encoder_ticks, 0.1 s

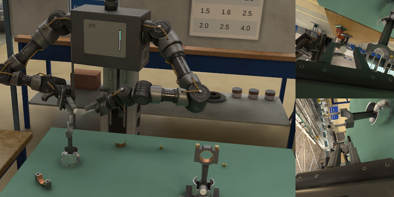R joints 33 43 -95 136 37 -35 -73, 400 -48 197, 65 72 -24, -7 -26 -96, 21. L joints 44 41 -68 126 -36 -14 69, 390 13 191, 11 -88 -46, 97 19 -13, 48. Torso joints 794. Camera 1977 725 969, -89 -24 -38, -28 96 4
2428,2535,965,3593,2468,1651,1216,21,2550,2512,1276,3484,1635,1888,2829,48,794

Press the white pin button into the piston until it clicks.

2429,2534,965,3592,2467,1651,1216,10,2551,2509,1275,3482,1634,1886,2830,48,794
